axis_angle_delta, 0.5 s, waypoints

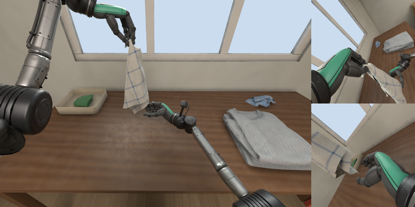R 621 45 960, 0 100 -9, 100 0 0, 47, tips 15 16 124, 21 77 125, 4 78 125, -13 79 121, -28 81 109. L 630 93 1275, 16 -35 -92, -38 84 -38, 0, tips 15 -39 125, 21 -54 125, 4 -51 127, -13 -47 121, -28 -49 110. Base. Head 0 32. Camera 122 0 1367, 81 0 -59, 0 -100 0

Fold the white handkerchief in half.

right position: 0.3 2.4 -0.4; gripper: 4.7; thumb: 0.0 0.0 0.0; index: 0.0 0.0 0.0; middle: 0.0 0.0 0.0; ring: 0.0 0.0 0.0; little: 0.0 0.0 0.0
left position: 0.0 0.0 0.0; thumb: 0.2 -1.8 -0.7; index: -0.1 0.8 -0.3; middle: 0.0 0.6 -0.3; ring: 0.0 0.0 0.0; little: 0.0 -0.1 0.0
base: 0.0 0.0 0.0
